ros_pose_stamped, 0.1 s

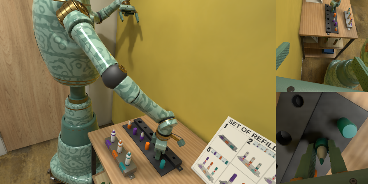R 411 -512 29, 0 0 -100, -49 -87 0, 22. L 362 243 564, 16 -75 -64, -98 -18 -3, 110. Base. Camera 121 -985 636, 26 85 -46, 97 -23 12
right_pose: {position: {x: 0.4110, y: -0.5119, z: 0.0288}, orientation: {x: -0.967, y: 0.255, z: -0.002, w: 0.002}}
right_gripper: {position: 0.0225}
left_pose: {position: {x: 0.3615, y: 0.2430, z: 0.5639}, orientation: {x: 0.693, y: -0.584, z: 0.334, w: 0.259}}
left_gripper: {position: 0.1100}
base: {forward: 0.0000, left: 0.0000, turn_left: 0.000}

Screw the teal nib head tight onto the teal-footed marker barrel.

right_pose: {position: {x: 0.4091, y: -0.5121, z: 0.0414}, orientation: {x: -0.970, y: 0.242, z: -0.002, w: 0.002}}
right_gripper: {position: 0.0193}
